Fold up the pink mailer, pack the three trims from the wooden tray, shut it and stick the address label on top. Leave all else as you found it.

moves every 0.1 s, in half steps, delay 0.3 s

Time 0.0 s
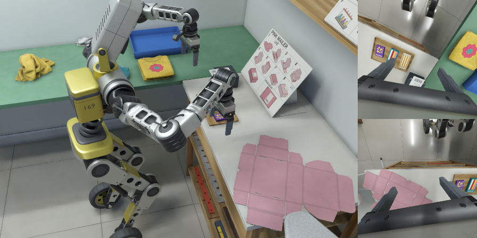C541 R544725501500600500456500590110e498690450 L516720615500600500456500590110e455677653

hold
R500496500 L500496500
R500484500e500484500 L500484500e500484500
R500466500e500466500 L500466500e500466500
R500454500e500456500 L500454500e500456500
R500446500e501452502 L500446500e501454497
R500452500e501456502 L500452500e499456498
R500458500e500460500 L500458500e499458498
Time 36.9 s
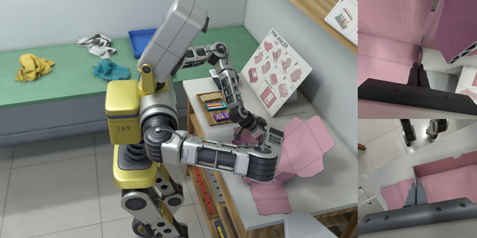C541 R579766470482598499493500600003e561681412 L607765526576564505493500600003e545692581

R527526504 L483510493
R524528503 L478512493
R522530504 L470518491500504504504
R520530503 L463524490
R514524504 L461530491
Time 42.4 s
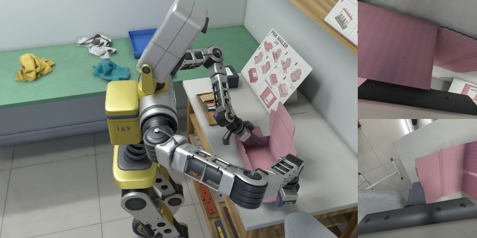C541 R595763438500600503491497600000e549679390 L596772525578563500491512599002e541700586

R494466566515498503500 L499520498508500502500
R494478571514500501500 L499520498511500503500
R495490575514500501500 L497520499509500504500
R495502580 L498520501508500502500
R494510578505500502530 L498520501506500503500
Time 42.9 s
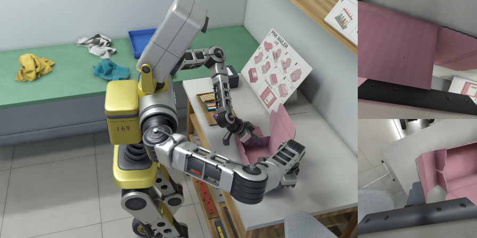C541 R594751453498599516490484598000e550676392 L596772525577563504490506599002e543699583

R496516552516500501500
R499520519530500502540
R501528502536500504536e477540460
R502534504538500503529e478542467
R502540512538500503500
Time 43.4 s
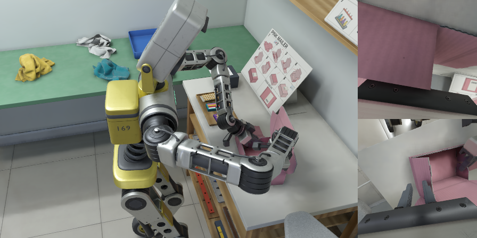C541 R592752470498597525490475596030e555678399 L596772525577563507491501600002e544699581

R501542520531500504490
R501540522508500502500
R499532523484500499485
R499526523470500498500
R500528513462500497490
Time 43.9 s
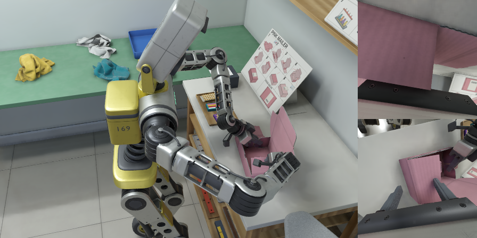C541 R592762473495582556492443582070e550692392 L596772524577563507490500600002e544699581

R502528504461500496500
R501528502462500497489
R501530497463500499500
R500530500464498496500
R504528500468500487500
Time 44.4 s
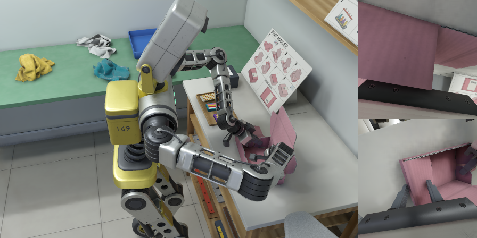C541 R592768475498595530491470595040e559685405 L596772525577563508490500599002e544699581

R512524501475500475500e514480547
R516520501487500466500
R518516500498500462497e500498500
R518510500503500462500e495520478
R518502500504500461493e495528473
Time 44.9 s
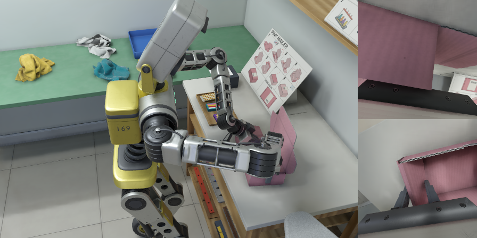C541 R593773475512599502490500600037e563680418 L596772525577563507490500600002e544699581

R521498498504500461500e496520484
R520496499504500461490e497518490 Le499510498
R519496497502500465500
R515496499503500471490
R512496496502500483490
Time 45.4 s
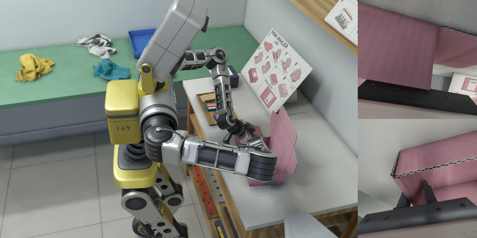C541 R597774474546589504491501600023e561685413 L596772525577563508490500599002e544699581

R505496497502500495493
R505494497500500500494
R504494500500502500495
hold
hold
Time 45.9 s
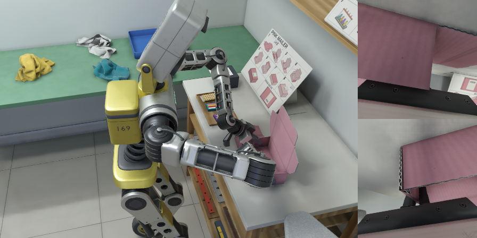C541 R599773473560580506490500599009e561687411 L596772525577563508489500599002e544699581

hold
R504498500
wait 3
R503512501502502499508
R503524501
R503532501
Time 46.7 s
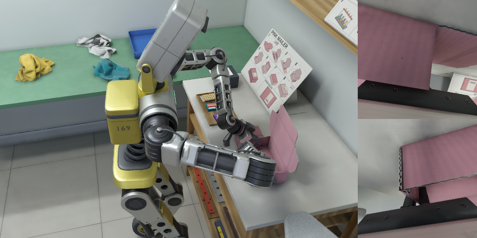C541 R599773473560580505490501599009e561687411 L596772525577563508489501599002e544699581

R500538500
R498540501499500503508
R498546501
R500546500
R500546500
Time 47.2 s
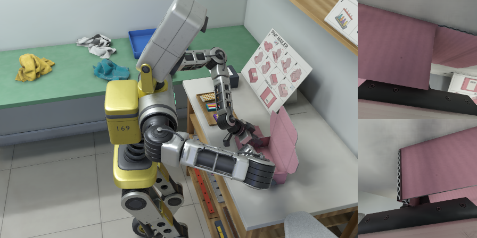C541 R600776473560580506491499600010e561689411 L596772525577563508489500599002e544699581

hold
hold
R502536499
R502526499
R503518501
R503512501
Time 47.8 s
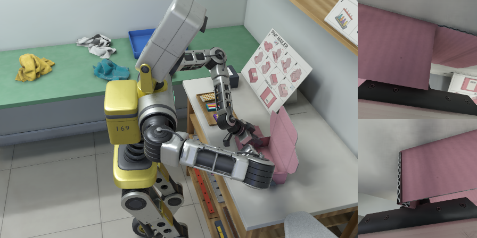C541 R600777473558581506490499600010e561689412 L596772525577563508490500599002e544699581

R503512501
hold
R501514502
hold
R501512502500500496490
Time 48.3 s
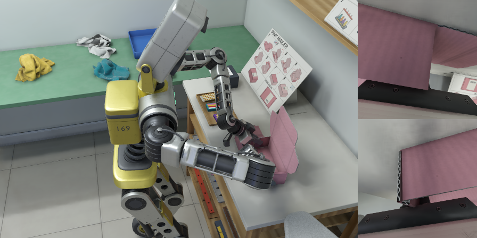C541 R600776473559581506490500600010e561689411 L596772525577563508490500599002e544699581

R501504502
R500496500
R501492502
hold
R504502503
R502512504
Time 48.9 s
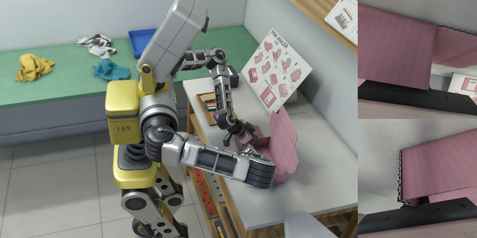C541 R599775472559581505491501600009e561689412 L596772525577563507490501599002e544699581

R501520502
R501522502
R501524502
hold
hold
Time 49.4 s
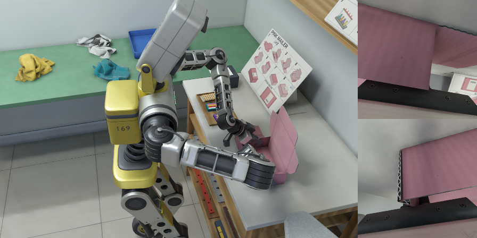C541 R599776472559581506490500600009e561689411 L596772525577563508490500599002e544699581

R501532502499500498508
R501538502
R503544501498500496508
R503546501
R503546501
R503546501500500496508
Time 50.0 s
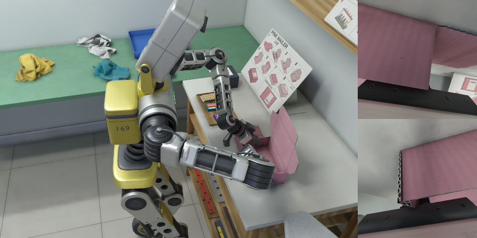C541 R599777472558581506490500600010e561690411 L596772525577563508490500599002e544699581

hold
hold
hold
R503528501
R503514501
R504502503
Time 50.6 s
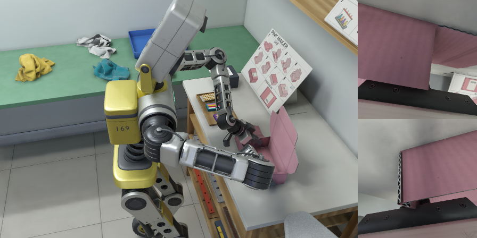C541 R599777473558581507490499599010e561690411 L596772525577563508490500599002e544699581

R504494503
R504494498497502495500
R503496496494502497500
hold
R501504497
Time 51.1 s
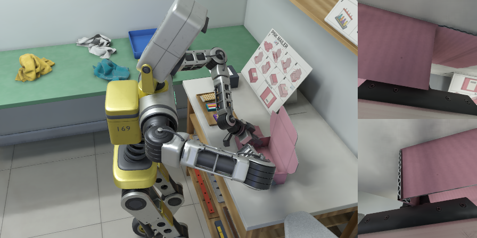C541 R600775472559580506490500599010e561689411 L596772525577563508490500599002e544699581

R501514497
R501526497e503510510
R501532497
R501542497
R503544496
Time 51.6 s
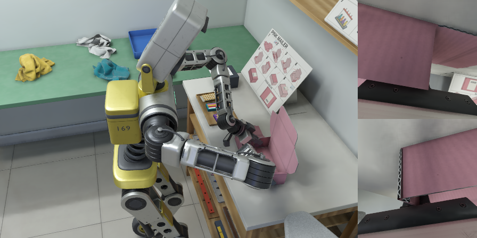C541 R600776472560580505490501599010e561689412 L596772525577563508490500599002e544699581

R503546496
hold
R505546497
hold
hold
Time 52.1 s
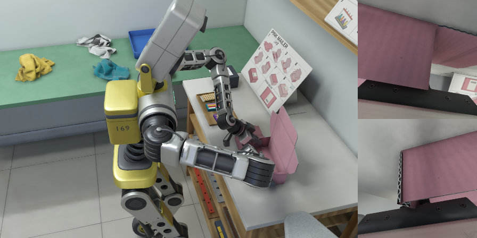C541 R599777472557582505490501599010e561689412 L596772525577563508490500599002e544699581

hold
R505552497
R505560497
R504506500501500502500 L504504500500500500500
hold
R510506502499500494500
R500510500
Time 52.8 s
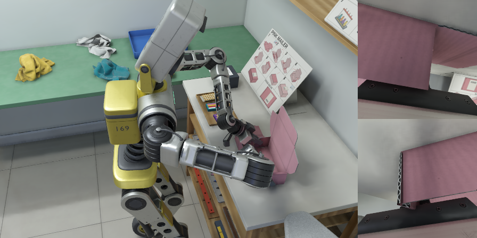C541 R599777472554584506490500599010e561688412 L596772525577563507490500599002e544699581

L502506499
hold
hold
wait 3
R498514496495502491500 L498514496501500502500
R497518495493502488500 L495522496502502504500
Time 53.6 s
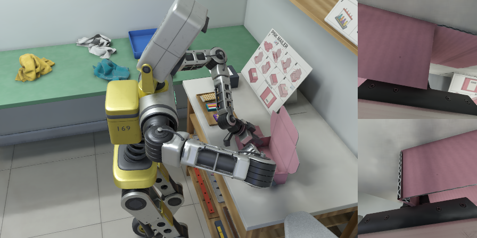C541 R600777472556583506490500599009e561688412 L596772525577563508490501599002e544699581

R497520495494504489500
hold
R496522497
hold
R498520496498502492500
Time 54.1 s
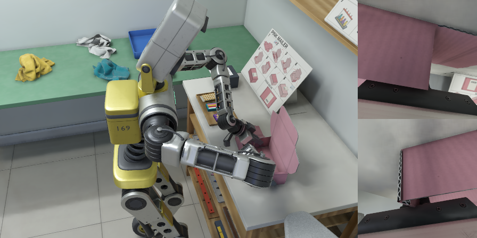C541 R600776472559581505490502599010e561689412 L596772525577563508490500599002e544699581

R504514498501502484500
R508508498500502475500
R506518499500502479500
R501532497499502489510
R501542497498502492504
R500548496
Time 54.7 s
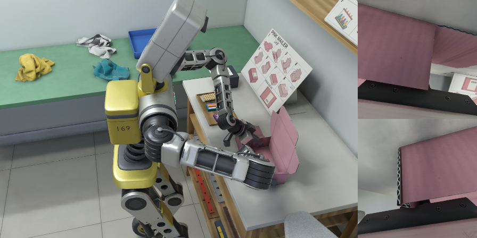C541 R601775472566575506490501599010e561691411 L596772525577563508490500599002e544699581

R500550496
R500552496
hold
hold
hold
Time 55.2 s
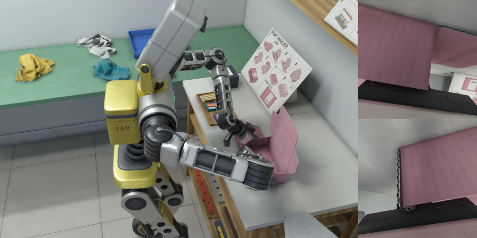C541 R601775472565575507490500599014e561691411 L596772525577563508490500599002e544699581

R503534494490502489506
R505520488483500489500
R506514490482500487500
R506514490485502488500
R504518491490502489500
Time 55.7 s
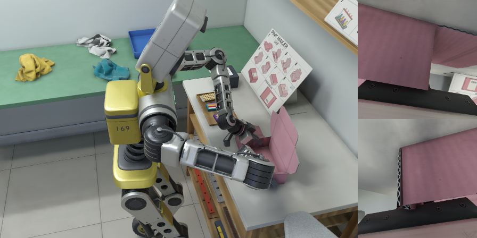C541 R601775472565576503489505599020e561690413 L596772525577563508490500599002e544699581

R504524491
R504532491
R503538489
R503542489
R503546489
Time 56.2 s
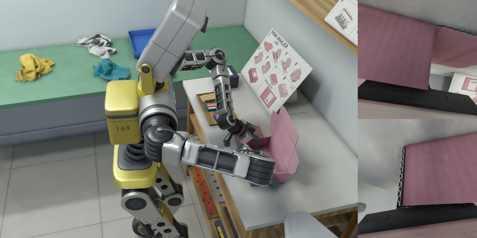C541 R601775471567574499489512599020e562690415 L596772525577563508490500599002e544699581

R503546489
R503546489
hold
hold
R503528494504502491500
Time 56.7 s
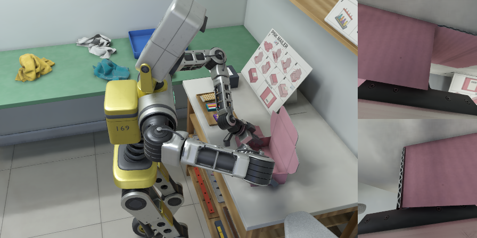C541 R601775471566575498489512599020e562690415 L596772525577563508490500600002e544699581

R504514498510502493497
R502512504513502495496
R501514506515502499497 L495522498500500504513
R500514504509500500500 L499514498
R501514502504500498497 L498504501
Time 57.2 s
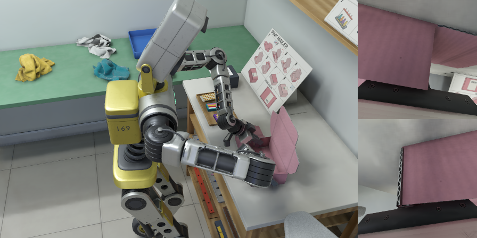C541 R601775472565576503490505599016e561690413 L596772525577563508490500599002e544699581

L487482500e502482504
R502512499500500496497 L474458502501500502500
L468450508499500512500
L469454519499500523500
L476464535500500530500
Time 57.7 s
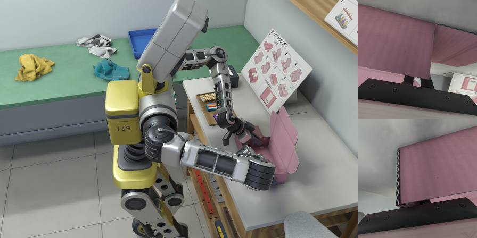C541 R601775473564577507490500599010e561691411 L593767524576565507491500600015e544696583

L481474549499500532485e471448547
L483480557497498533500e462448547
L486482559496498536500
L487484561498500535500
L489488560497500533500
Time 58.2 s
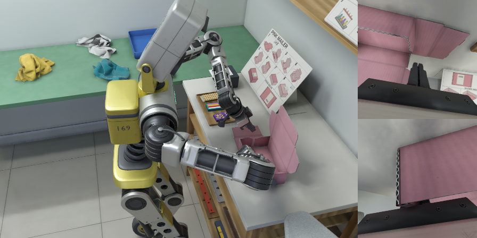C541 R601775473564577507490500599010e561690411 L586757535556582506490500600000e537682595

L490502562495500534500
L495516559496500536500
L499532555498500535500
L503544548498498535500
L504548546498498535500
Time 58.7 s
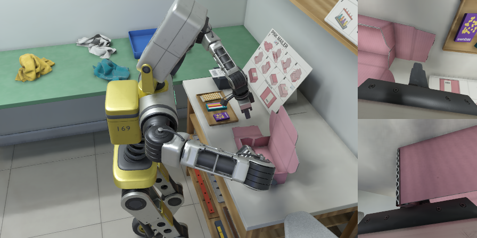C541 R601775473564577506490500599010e561691411 L582756551527596502490500600000e527677603

L504546538498500530500
L503530523499502519500
hold
hold
hold
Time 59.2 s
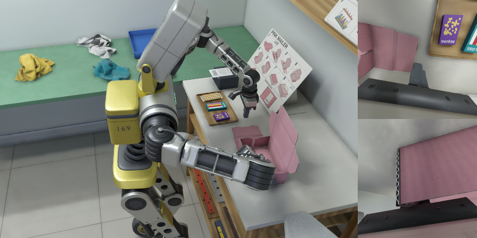C541 R601775473564577507490500599010e561691411 L583766562501600500489500599000e530682602

hold
hold
hold
L503504501
hold
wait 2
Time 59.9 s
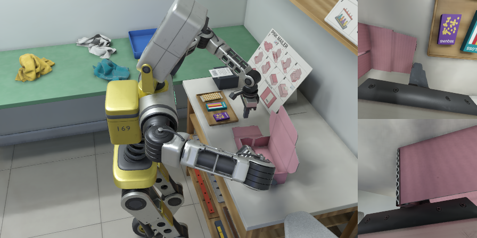C541 R601775473564577507490500599010e561691411 L583766562500600500490500600000e530682601

R501514497505502497495 L498512501500498500500e504496495
R500512496512502498495e493510483 L496524500e505502497
R502512495515500499495 L496528500500496500500
R502512495515500499500 L496526500
R500514496511500499500 L498518492
R501514497 L501506486
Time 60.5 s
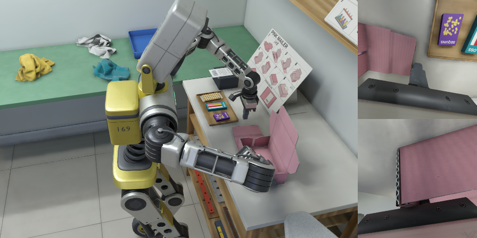C541 R601775473563577511490494599009e560690408 L582770562500600500489500599000e531683601

L502490487
L503476489
L503466489498500501500
L504464486496500500500
L504460482493500499500
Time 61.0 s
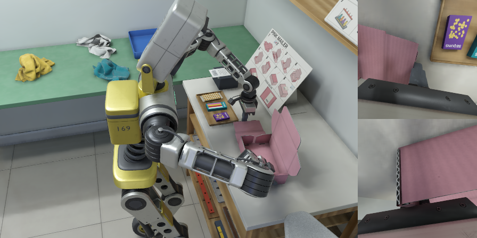C541 R601775472563576515490489599009e559691406 L582771560500600500488500599000e532683600

L505456475490500498500
R502514499498500496500 L505456466488500499500
R500514500494500497500 L505456454486500499500
R500514500494500497500 L508460442484500499500e507484492
R500514500492502498500 L508466434484500499500e517488482
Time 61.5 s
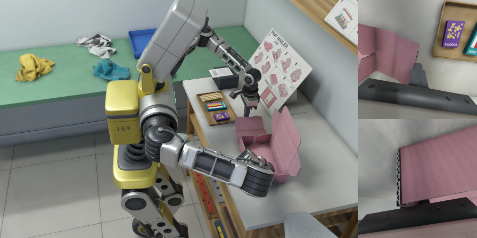C541 R601775472563576515490489599009e559691406 L583760556501600495488505599000e530680601

R500514500491502496500 L510478429486500499500e522494477
R500514500492500498500 L511490426487500498500
R500514500494500497500 L511500422
R500514500496500497500 L509510423494500501530
R502514499498500496500 L507516449481500499500
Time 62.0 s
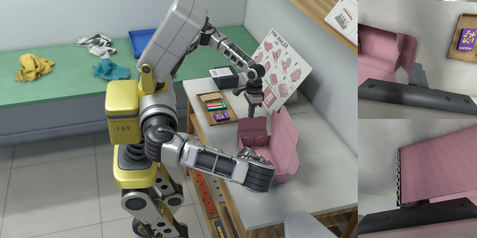C541 R601775473564577508490498599009e560690411 L585751540502598482488518598000e534677596

L503520480470500498540
L503526496464500496536
L503536496463500495532
L503542489463498495500
L504542482467498497490e485548510
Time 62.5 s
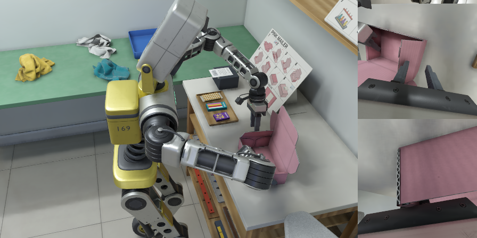C541 R601775473564577506490500599009e561690411 L586754526503594465488535593061e535685596

L504540478491500500500
L503534476517500502476
L504526478531500504500
L503528489537500505490
L501526497539500504500
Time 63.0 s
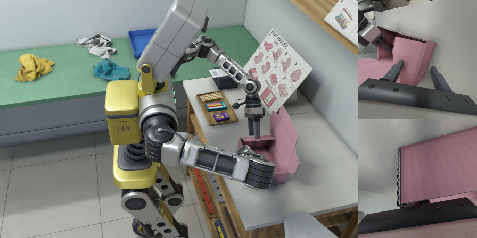C541 R601775473564577506490501599009e561690412 L587763522507584446489555583058e534693596

L501528502539500504490
R500514500 L501528506537500505500
L502526504536500504500e531482443
L505524504535500493500
L509522504530498480500
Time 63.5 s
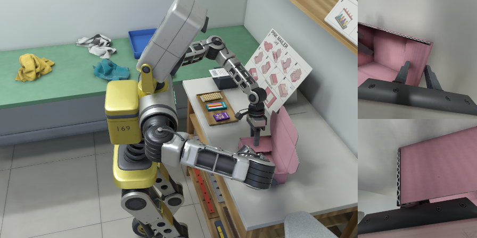C541 R601775473564577506490501599009e561690412 L587769521503597477487523596037e545687583

L514518504521498471500
L518514504511500465497
L519506506504500461500
L517500507504500461493
L518498509504500461500
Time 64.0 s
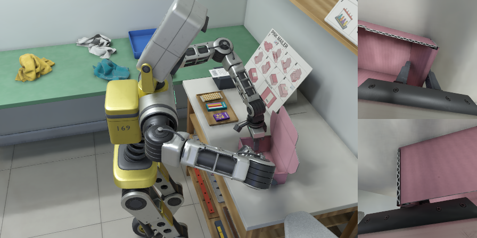C541 R601775473564577506490501599009e561690412 L589774521518598503487499599036e549683574

L518498509504500461490
Re500512504 L516498509505500466492e492532515
L517498511504498473490e489544522
L512498514503498485490e492524515
L509498513503498494490
